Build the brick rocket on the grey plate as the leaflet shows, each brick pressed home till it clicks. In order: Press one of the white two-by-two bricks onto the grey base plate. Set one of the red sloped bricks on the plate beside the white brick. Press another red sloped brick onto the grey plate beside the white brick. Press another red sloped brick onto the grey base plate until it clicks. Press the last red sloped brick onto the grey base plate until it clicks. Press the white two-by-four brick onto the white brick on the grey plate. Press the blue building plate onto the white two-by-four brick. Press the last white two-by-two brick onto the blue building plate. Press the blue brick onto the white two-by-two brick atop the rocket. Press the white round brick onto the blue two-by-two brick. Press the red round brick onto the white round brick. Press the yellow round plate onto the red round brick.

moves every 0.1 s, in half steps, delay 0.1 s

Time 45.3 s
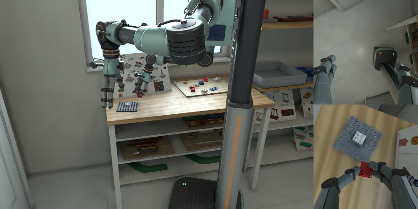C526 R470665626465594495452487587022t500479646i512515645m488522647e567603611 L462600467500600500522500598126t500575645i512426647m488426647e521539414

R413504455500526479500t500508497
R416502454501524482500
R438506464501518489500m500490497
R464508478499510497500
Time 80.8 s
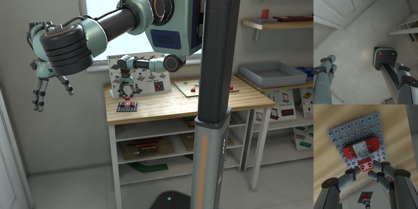C526 R454668622500598519404495526019t500481645i512523647m488512645e524599576 L409600460500600500547500588126t500575645i512426647m488426647e452539394

R502500500
hold
hold
R502504499500502502500
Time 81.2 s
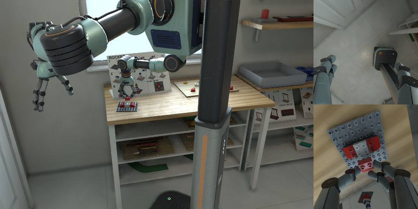C526 R454668623500598519404495526019t500481645i512523647m488512645e525599576 L409600461500600500547500588126t500575645i512426647m488426647e452539394

R503512497501502506500
R505522497
R504528499
R502522499
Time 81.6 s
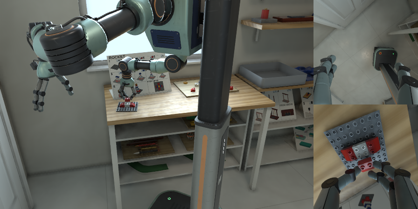C526 R454671622497598519404492527019t500481645i512523647m488512645e526600575 L409600461500600500547500588126t500575645i512426647m488426647e452539394

R500512498
R501508496
R502506499
R504502501
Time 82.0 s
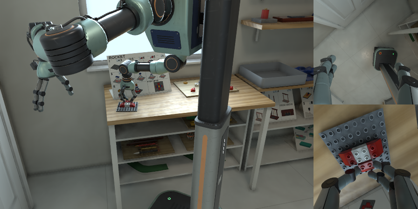C526 R454675622497598519404492527019t500481645i512523647m488512645e525599575 L409600461500600500547500588126t500575645i512426647m488426647e452539394

hold
hold
R502504500
R502508500
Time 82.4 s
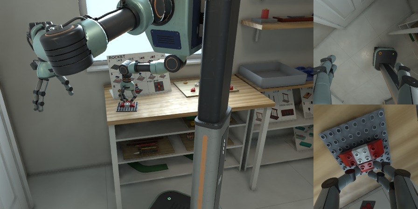C526 R454675622497598519404492527019t500481645i512523647m488512645e525599575 L409600460500600500547500588126t500575645i512426647m488426647e452539394

R502512500
R503516503
R503518503t500508498i500486496
R501518502t500509497i500485495m500499499
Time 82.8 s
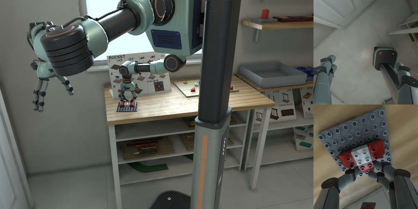C526 R454677622497598519404492527019t500481645i512523647m488512645e524599576 L409600460500600500547500588126t500575645i512426647m488426647e452539394

R503518503t500510497m500498499
Rt500513496i500487497m500497499
Rt500516494i500484496m500496498
Rt500517493i500483495m500496498
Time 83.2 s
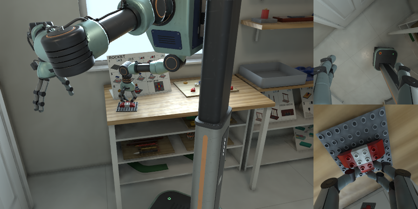C526 R454677622497598519404492527018t500481644i512523646m488510644e524599576 L410600460500600500547500588126t500575645i512426647m488426647e452540394

Rt500512496i500487497m500498499
R502506500t500504499i500495499m500501501
R502498500t500499500i500501500m500503501
R500496500t500497500i500501500m500505501
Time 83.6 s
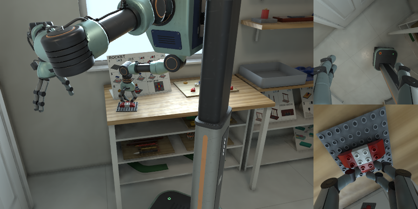C526 R454677622497598519404492527017t500481644i512524647m488508643e524599576 L409600460500600500547500588126t500575645i512426647m488426647e452540394

R500496500t500496500i500502500m500505501
R502492500t500496500i500504500m500506501
R504492499t500489501i500509500m500516502
Rt500491501i500505500m500516502
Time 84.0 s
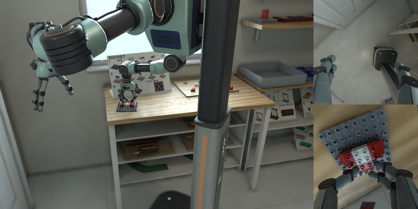C526 R454676622497598519404492527025t500477644i512526647m488513644e525599576 L409600461500600500547500588126t500575645i512426647m488426647e452539394

R502498500m500513502
Rm500507501
Rm500504501
R502496500t500495501i500503500m500506501
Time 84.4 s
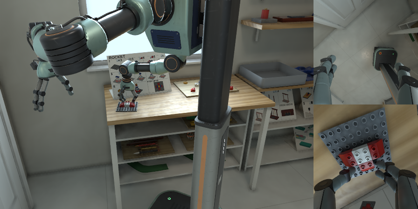C526 R454676622497598519404492527044t500469645i512531647m488529646e525599576 L409600461500600500547500588126t500575645i512426647m488426647e452539394

R504480501t500493500i500506500m500508500
R513464505500502502500
R543462519502510507500
R572470532506518510500
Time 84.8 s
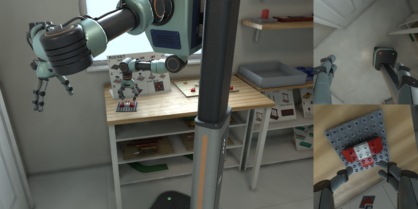C526 R456671623496598519404491528057t500462645i512536647m488537646e526600575 L409600460500600500547500588126t500575645i512426647m488426647e452539394

R585480539509524515500
R589486540514526518500
R586492537518524519500
R580494536518522519500
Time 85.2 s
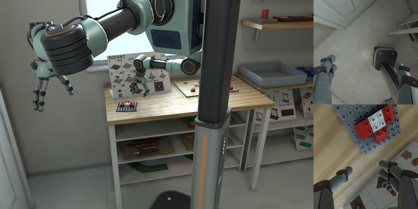C526 R474667631489595529413477543058t500462645i512537647m488538646e547603577 L409600461500600500547500588126t500575645i512426647m488426647e452539394

R582494537518522521500
R586494537515524522500
R591496541509524523500
R594498544501522521500
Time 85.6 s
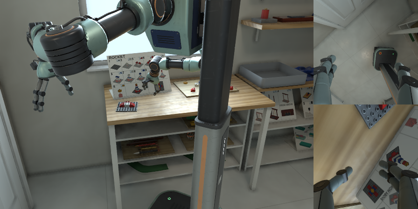C526 R489665638482589541424461552059t500462645i512537647m488538646e570600579 L409600460500600500547500588126t500575645i512426647m488426647e452539394

R596498544496522517500
R596496546492524517500
R594498546490524516500
R596498544486522515500
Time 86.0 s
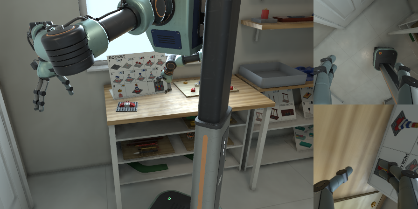C526 R512665650476587543443452567059t500462645i512537647m488538646e591586594 L409600461500600500547500588126t500575645i512426647m488426647e452539394

R592498543481522512500
R590498543476522506500
R583500541470520503500
R575500537469518501500
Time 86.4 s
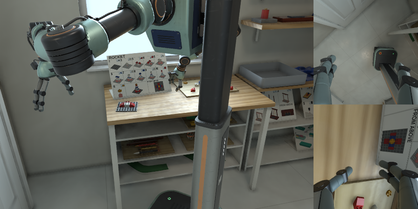C526 R531665659476592532458461582059t500462645i512537647m488538646e601563613 L409600461500600500547500588126t500575645i512426647m488426647e452539394

R568498535471516499500
R561498529473516500500
R561500529476518498500
R568502533476520498500
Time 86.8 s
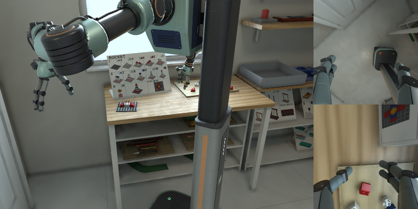C526 R544665665479596517468477592059t500462645i512537647m488538646e598549624 L409600461500600500547500588126t500575645i512426647m488426647e452539394

R569502531477520501500
R567504531483518502500
R554506524487514501500
R530504512494508501500
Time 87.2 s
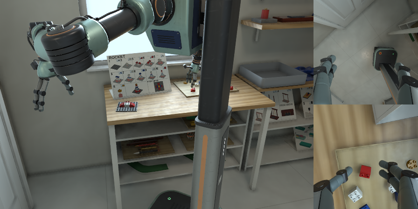C526 R560666673481598503483494598059t500462645i512537647m488538646e597549625 L409600461500600500547500588126t500575645i512426647m488426647e452539394

hold
hold
hold
hold
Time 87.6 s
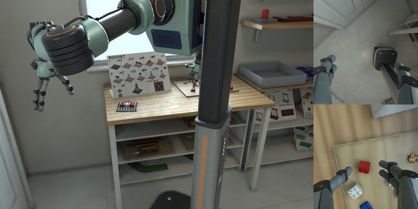C526 R562667674481598502485495599059t500462645i512537647m488538646e597552624 L409600461500600500547500588126t500575645i512426647m488426647e452539394

R501498496
hold
hold
R500498498
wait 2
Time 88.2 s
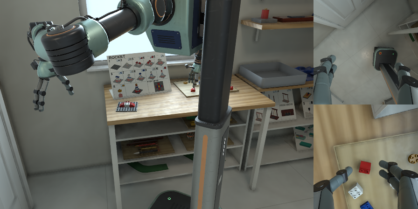C526 R562667674481598502485495599059t500462645i512537647m488538646e597551624 L409600461500600500547500588126t500575645i512426647m488426647e452539394

R506518499500502500500t500507500i500493500m500493500
R509538498t500512500i500488500m500488500
R507542496t500512500i500488500m500488500
R503532497t500511500i500488500m500488500
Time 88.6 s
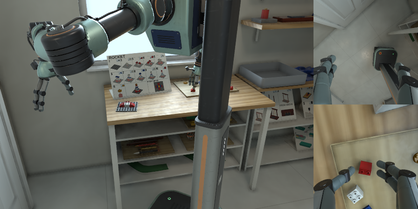C526 R563672674481598502486495599043t500470645i512529647m488530646e597557621 L409600461500600500547500588126t500575645i512426647m488426647e452539394

R500516498t500501500i500498500m500499500
Rt500508498i500493498m500494499
Rt500504500i500495500m500495500
Rm500496500
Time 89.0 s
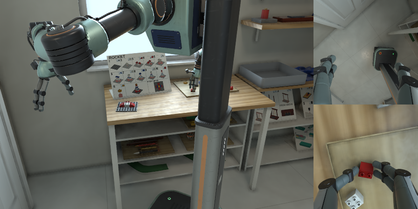C526 R563675674481598502486495599027t500478645i512521646m488523646e595563618 L409600461500600500547500588126t500575645i512426647m488426647e452539394

Rt500503499i500499499m500497499
Rt500511496i500493497m500491497
R499496498t500519492i500488495m500485494
R490482491502498500500m500483494
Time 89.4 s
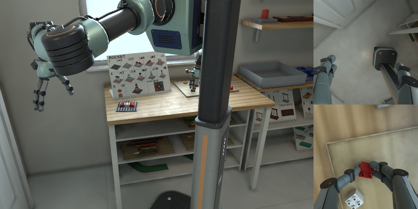C526 R563675674481598502486495599021t500480644i512515644m488523647e595563618 L409600461500600500547500588126t500575645i512426647m488426647e452539394

R475466484502494499500t500517493i500491497m500479493
R452468468504482499500m500477493
R433476455510472500500t500514495i500497500
R426482451515468499500t500513495i500499500
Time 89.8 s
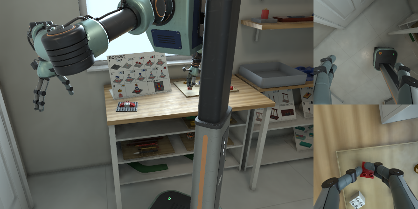C526 R555670669481598504477492597014t500484643i512505641m488525647e597556621 L409600461500600500547500588126t500575645i512426647m488426647e452539394

R428486451516468500500t500511496i500501501m500480494
R429492452518470500500t500510496i500503501m500482494
R431494452520470501500t500508497i500504502m500483495
R428492451521468499500t500507498i500504502m500484496
